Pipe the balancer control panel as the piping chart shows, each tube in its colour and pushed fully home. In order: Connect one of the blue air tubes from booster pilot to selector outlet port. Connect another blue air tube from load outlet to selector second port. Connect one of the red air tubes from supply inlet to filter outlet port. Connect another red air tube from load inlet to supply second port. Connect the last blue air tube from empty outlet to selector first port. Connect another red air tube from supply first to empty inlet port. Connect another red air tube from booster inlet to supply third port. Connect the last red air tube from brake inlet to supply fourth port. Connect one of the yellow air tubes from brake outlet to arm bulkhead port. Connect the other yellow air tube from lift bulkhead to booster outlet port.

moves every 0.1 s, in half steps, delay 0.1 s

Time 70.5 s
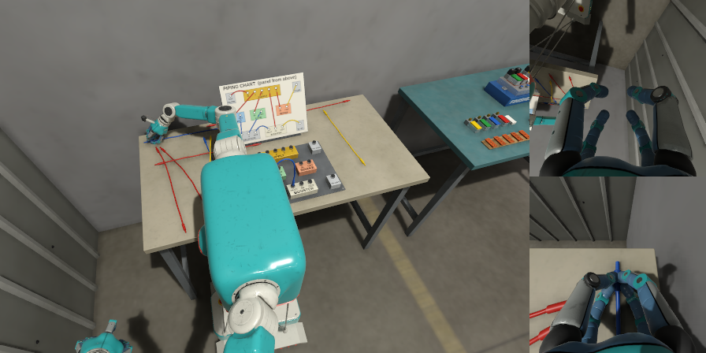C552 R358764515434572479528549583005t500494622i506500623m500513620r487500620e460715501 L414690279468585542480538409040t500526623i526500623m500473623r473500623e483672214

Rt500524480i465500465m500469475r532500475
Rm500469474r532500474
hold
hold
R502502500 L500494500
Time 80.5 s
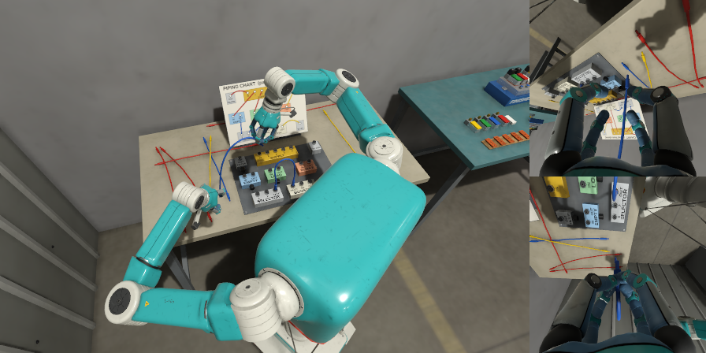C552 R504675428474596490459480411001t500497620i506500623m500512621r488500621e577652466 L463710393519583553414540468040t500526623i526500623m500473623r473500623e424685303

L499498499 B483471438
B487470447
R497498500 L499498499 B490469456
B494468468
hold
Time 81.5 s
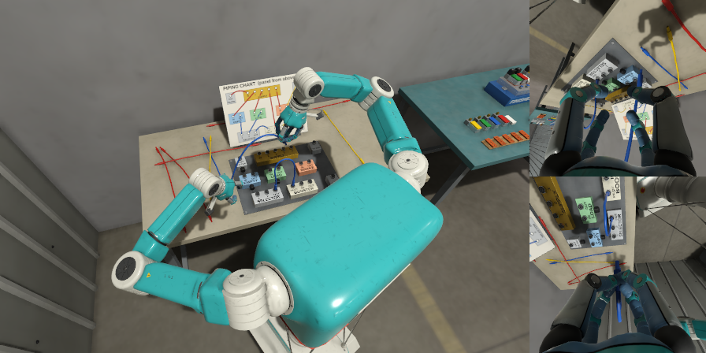C552 R519675430473596494447480417001t500497620i506500623m500512621r488500621e596652459 L474710401526583549410540480040t500526623i526500623m500473623r473500623e423685316

hold
hold
hold
B500500500
hold
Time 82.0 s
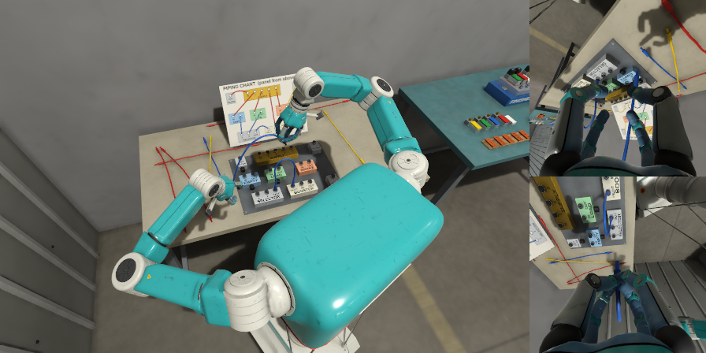C552 R519675430473596494448480417001t500497620i506500623m500512621r488500621e594652459 L474710401526583550410540480040t500526623i526500623m500473623r473500623e423685315

hold
R507496498 L504496501
hold
hold
L498500499
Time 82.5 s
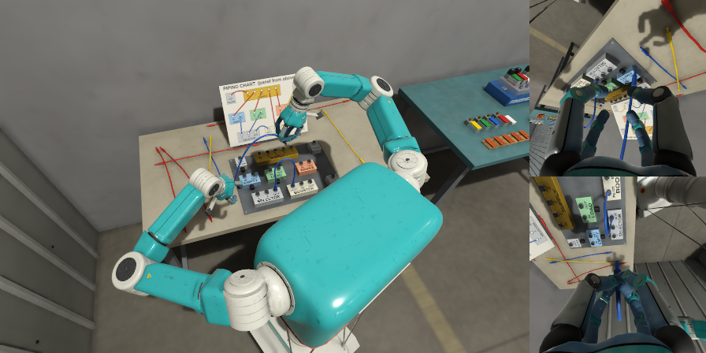C552 R520675430473596494448480417001t500497620i506500623m500512621r488500621e596652459 L475710401526583550410540480040t500526623i526500623m500473623r473500623e423685316

hold
R501498496 L501496496
R499496494 L499496494
hold
hold
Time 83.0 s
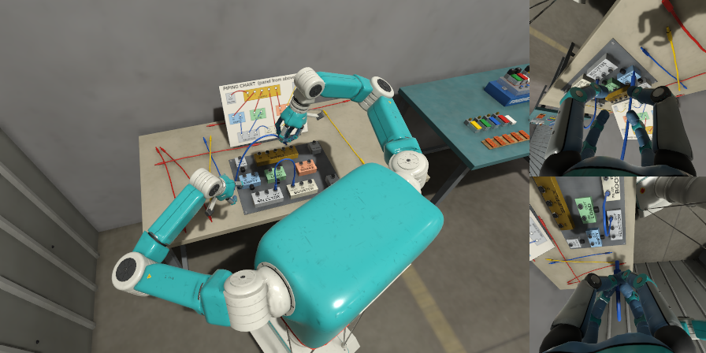C552 R520675430473596494447480417001t500497620i506500623m500512621r488500621e595652458 L474710401526583550410540480040t500526623i526500623m500473623r473500623e423685316

hold
hold
hold
hold
hold
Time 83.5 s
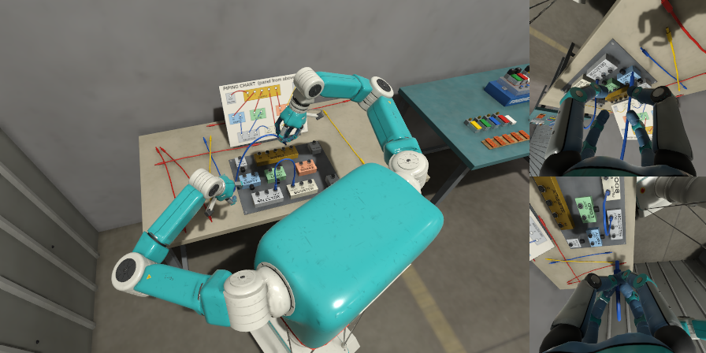C552 R519675430473596494447480417001t500497620i506500623m500512621r488500621e595652458 L474710401526583549410540480040t500526623i526500623m500473623r473500623e423685316

hold
hold
hold
hold
hold
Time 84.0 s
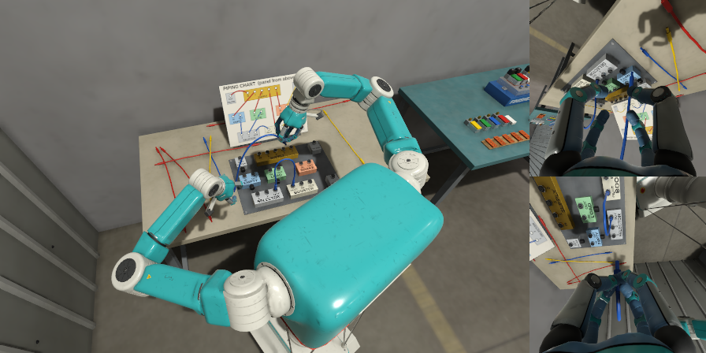C552 R519675430473596494447480417001t500497620i506500623m500512621r488500621e595652458 L474710401526583549410540480040t500526623i526500623m500473623r473500623e423685316

hold
hold
hold
hold
hold
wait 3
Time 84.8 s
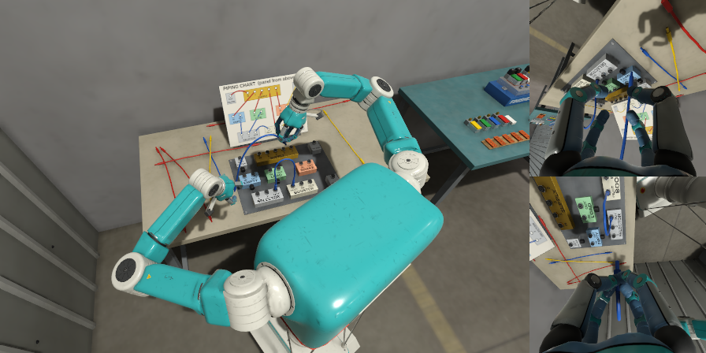C552 R519675430473596494447480417001t500497620i506500623m500512621r488500621e595652458 L474710401526583549410540480040t500526623i526500623m500473623r473500623e423685316

hold
hold
hold
hold
hold
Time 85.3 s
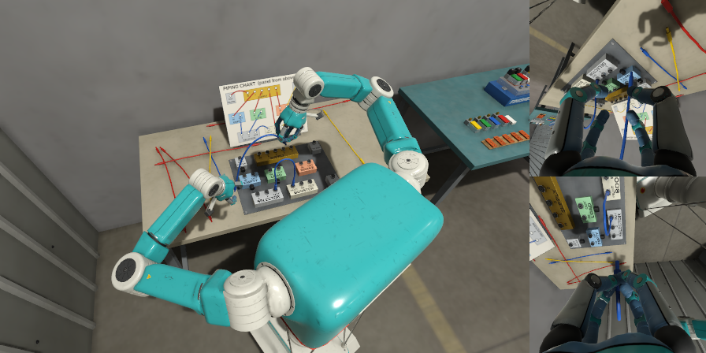C552 R519675430473596494447480417001t500497620i506500623m500512621r488500621e595652458 L474710401526583549410540480040t500526623i526500623m500473623r473500623e423685316

hold
hold
hold
hold
hold
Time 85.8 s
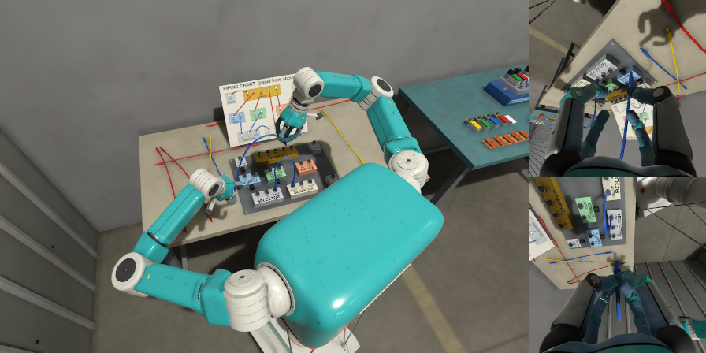C552 R519675430473596494447480417001t500497620i506500623m500512621r488500621e595652458 L474710401526583549410540480040t500526623i526500623m500473623r473500623e423685316

hold
hold
hold
hold
hold
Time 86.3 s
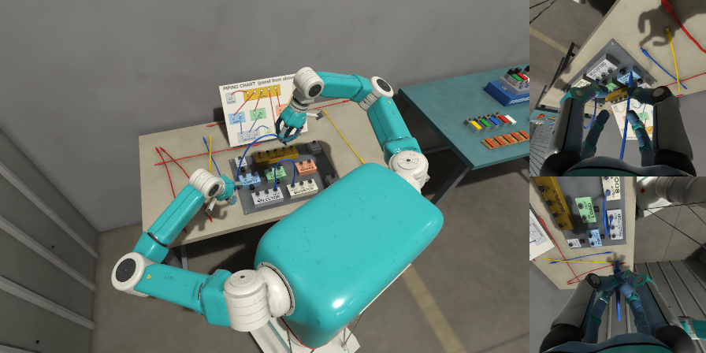C552 R519675430473596494447480417001t500497620i506500623m500512621r488500621e595652458 L474710401526583549410540480040t500526623i526500623m500473623r473500623e423685316

hold
hold
hold
hold
hold
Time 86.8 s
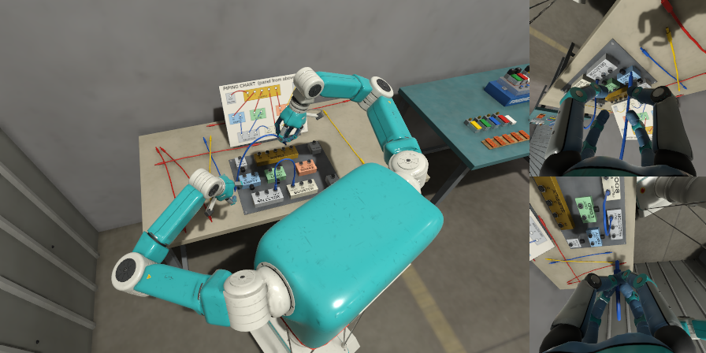C552 R519675430473596494447480417001t500497620i506500623m500512621r488500621e595652458 L474710401526583549410540480040t500526623i526500623m500473623r473500623e423685316

hold
hold
hold
hold
hold
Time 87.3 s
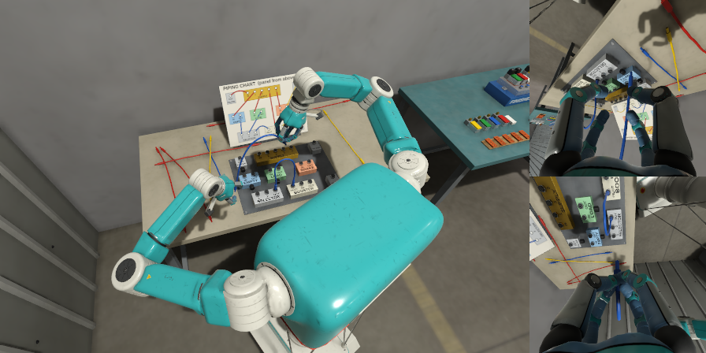C552 R519675430473596494448480417001t500497620i506500623m500512621r488500621e595652458 L474710401526583549410540480040t500526623i526500623m500473623r473500623e423685315

hold
hold
hold
hold
hold
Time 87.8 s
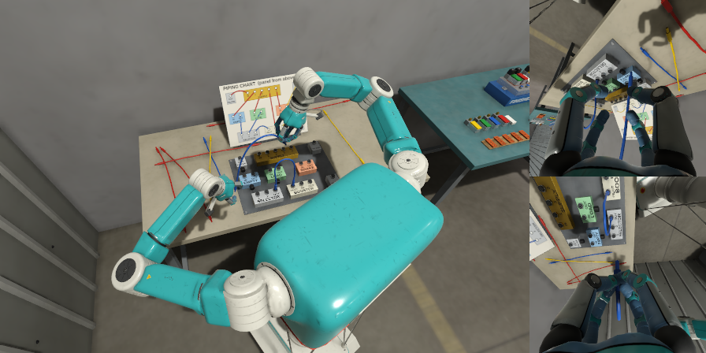C552 R519675430473596494448480417001t500497620i506500623m500512621r488500621e595652458 L474710401526583549410540480040t500526623i526500623m500473623r473500623e423685315

hold
hold
hold
L498516509501498506500t500498500i498500500m500503500r502500500
L495538519503494510500t500497499i495500498m500506498r505500498
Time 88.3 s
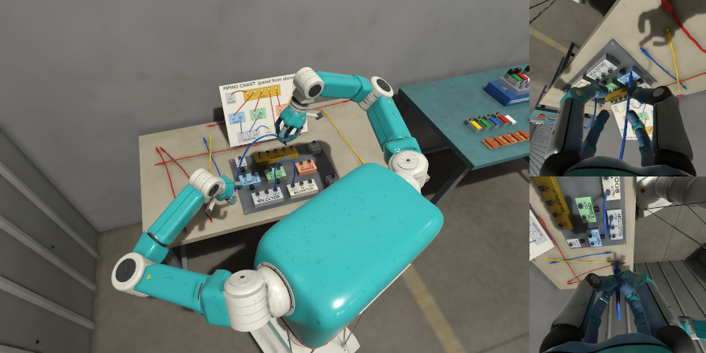C552 R519675430473596494448480417001t500497620i506500623m500512621r488500621e595652458 L474711401526583550410540480040t500526623i526500623m500473623r473500623e423686316

L493558532503490512500t500488495i481500492m500519492r518500492
L491568541503490515500t500498500i497500499m500504499r503500499
L502562552502492514500t500490496i486500494m500514494r514500494
L514546559501494511500t500505503i507500504m500493504r493500504
L517526549502496507500i508500504m500491504r493500504
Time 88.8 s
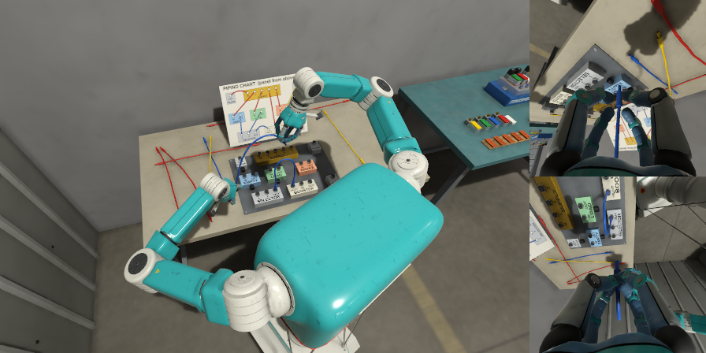C552 R519675430473596494448480417001t500497620i506500623m500512621r488500621e595652458 L473728415511584553408529473016t500517620i513500618m500487619r486500618e430693325

L514510531
L509500512r495500502
hold
L501496498
Li501500500
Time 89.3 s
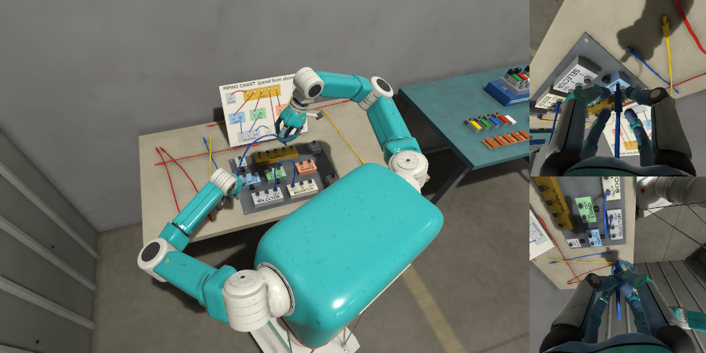C552 R519675430473596494448480417001t500497620i506500623m500512621r488500621e595652458 L475729419510584553408528473033t500523623i523500623m500477623r477500623e432694329

R501498498
hold
hold
hold
hold
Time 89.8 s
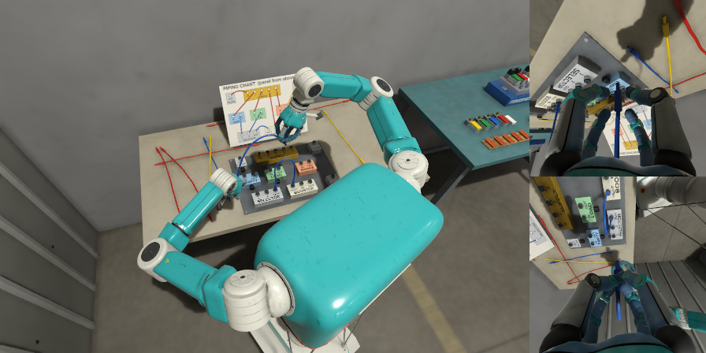C552 R519675430473596494448480417001t500497620i506500623m500512621r488500621e595652458 L475729419510584553408528473034t500523623i523500623m500476623r477500623e432694329

hold
hold
hold
hold
hold
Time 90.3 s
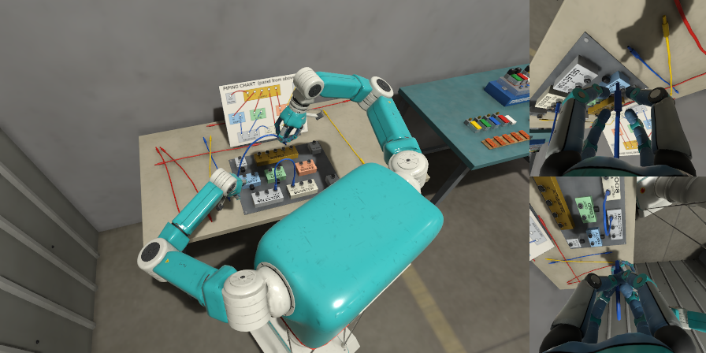C552 R519675430473596494448480417001t500497620i506500623m500512621r488500621e595652459 L475729419510584553408528473034t500523623i524500623m500476623r477500623e432694329

hold
hold
hold
hold
hold
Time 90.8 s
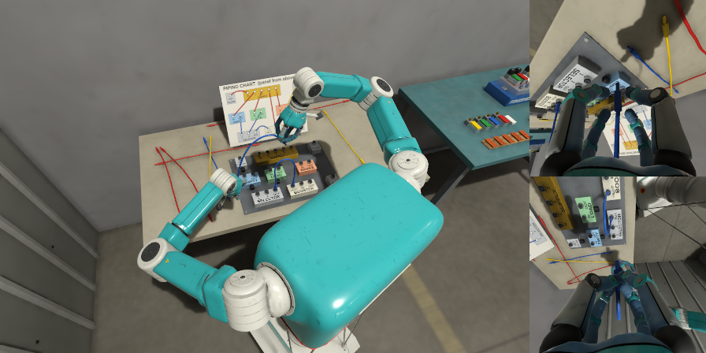C552 R519675430473596494448480417001t500497620i506500623m500512621r488500621e595652458 L475729419510584553408528473034t500523623i524500623m500476623r477500623e432694329

hold
hold
hold
hold
hold
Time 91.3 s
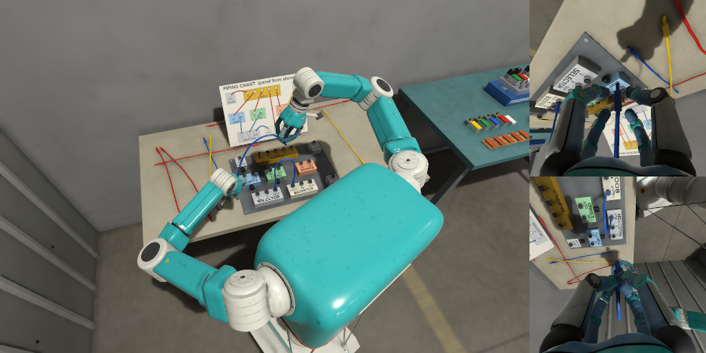C552 R519675430473596494448480417001t500497620i506500623m500512621r488500621e595652458 L475729419510584553408528473034t500523623i524500623m500476623r477500623e432694329

hold
hold
hold
hold
hold
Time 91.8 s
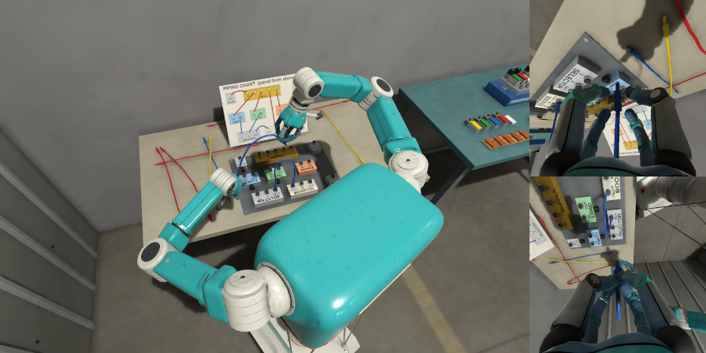C552 R519675430473596494448480417001t500497620i506500623m500512621r488500621e595652459 L475729419510584553408528473034t500523623i524500623m500476623r477500623e432694329

hold
hold
hold
hold
hold
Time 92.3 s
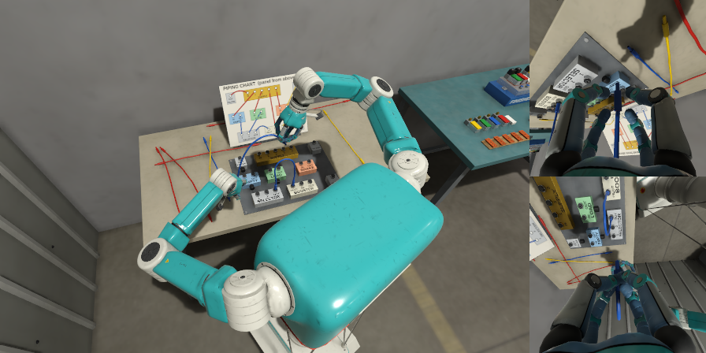C552 R519675430473596494448480417001t500497620i506500623m500512621r488500621e595652459 L475729419510584553408528473034t500523623i524500623m500476623r477500623e432694329

Lt500495500i495500500m500505500r505500500
hold
Lt500495500i495500500m500505500r505500500
Lt500495500i495500500m500505500r505500500
Lt500495500i495500500m500505500r505500500
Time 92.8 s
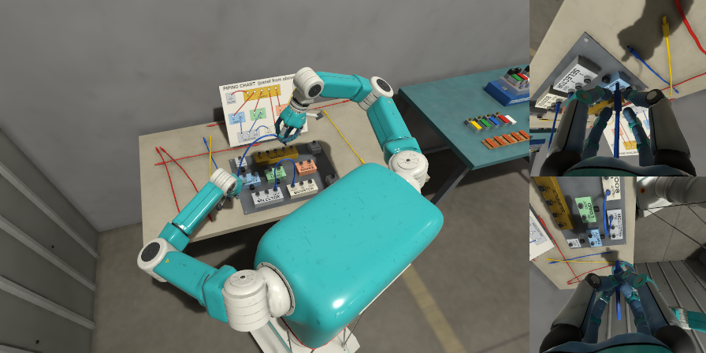C552 R519675430473596494448480417001t500497620i506500623m500512621r488500621e595652459 L475729419510584553408528473024t500518623i519500623m500481623r481500623e432694329

Lt500495500i495500500m500505500r505500500
Lt500495500i495500500m500506500r505500500
Lt500495500i495500500m500506500r505500500
Lt500495500i495500500m500506500r506500500
Li494500500m500501499r502500500
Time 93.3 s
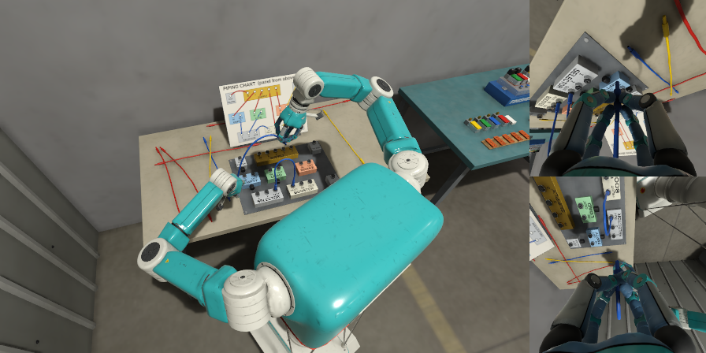C552 R519675430473596494448480417001t500497620i506500623m500512621r488500621e595652459 L475729419510584553408528473010t500511624i512500624m500487624r487500624e432694329

Lt500498499i497500499m500505498r504500498
Lt500487491i481500487m500522486r520500487
Lt500477483i469500474m500535473r533500474
Lt500476482i468500472m500535470r534500472
Lt500481487i473500479m500531476r529500478
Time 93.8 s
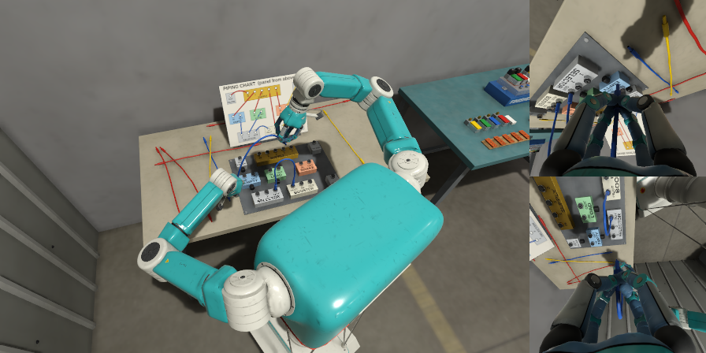C552 R519675430473596494448480417001t500497620i506500623m500512621r488500621e595652459 L475729419510584553408528473005t500507622i508500622m500489623r490500623e432694329

Lt500483488i474500480m500531477r528500479
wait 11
Li474499480m499531476r528499479
Li474499480m499531476r528499479
Li474499480m499531476r528499479
Li474499480m499531476r528499479
Li474499480m499531476r528499479
Li474499481m499531476r528499479
Li474498481m499531476r528498479
Li474498481m499531476r528498479
Li474498480m499531475r528498479
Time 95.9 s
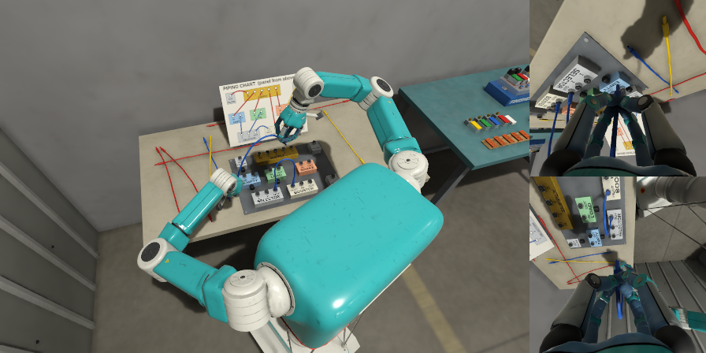C552 R519675430473596494448480417001t500497620i506500623m500512621r488500621e595652459 L475729419510584553408528473005t500507622i508500622m500489623r490500622e432694329

Li474498480m499531475r528498479
Li474498480m499531475r528498479
Lt500483489i474498481m499531476r528498480
Li474498481m499531476r528498480
Li474498480m499531475r528498479
Li474498481m499531476r528498479
Li474498481m499531476r528498479
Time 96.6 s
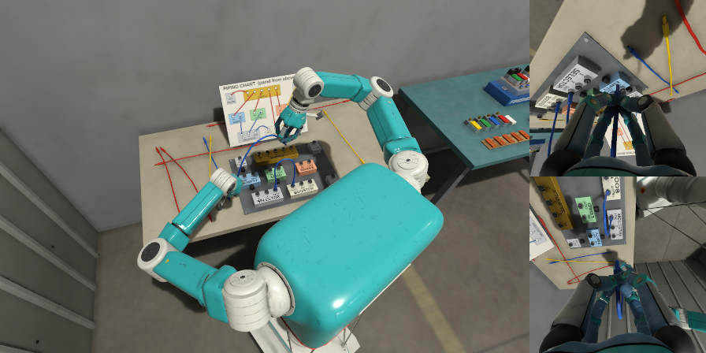C552 R519675430473596494448480417001t500497620i506500623m500512621r488500621e595652459 L475729419510584553408528473005t500508622i508500622m500489623r490500623e432694329

Li474498481m499531476r528498479
Li474498481m499531476r528498479
Li474498481m499531476r528498479
R503498500 Li474498481m499531476r528498479
R507518511498504506500 L512494494498504499500i474498481m499531476r528498479
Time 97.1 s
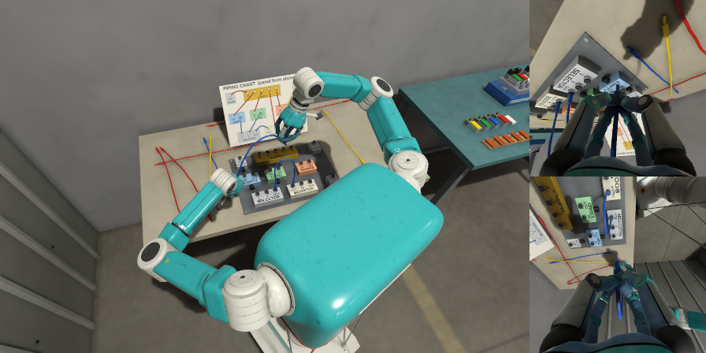C552 R519675430473596494448480417001t500497620i506500623m500512621r488500621e595652459 L475729419510584553408528473005t500508622i508500622m500489623r490500623e432694329

R515546527497510513500 L527492491494510498500i474498481m499531476r528498479
R523574546498516519500 L546492493490518500500i474497481m499531476r528497479
R528594558497520523500 L557494499487522500500i474497481m499531476r528497479
R530604562497522526500 L558500510486524499500i474497481m499531476r528497479
R532606563497522526500 L557508522486524499500i474497481m498531476r528497479
